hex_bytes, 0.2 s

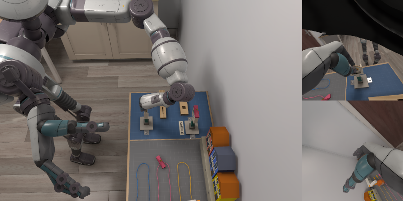R -131 505 181, 95 15 -26, -30 41 -86, 119, tips 21 -14 152, 30 130 154, 6 130 155. L -25 1031 635, -17 96 24, 97 12 23, 0, tips 22 -46 153, 24 -70 155, 9 -56 79. Base. Camera 1220, 0 84 55, 100 0 0

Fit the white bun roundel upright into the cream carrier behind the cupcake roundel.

800800800800800800000800800800800800800800800800800800800800800800F6980480F8017FE7F580180080C85C800800800
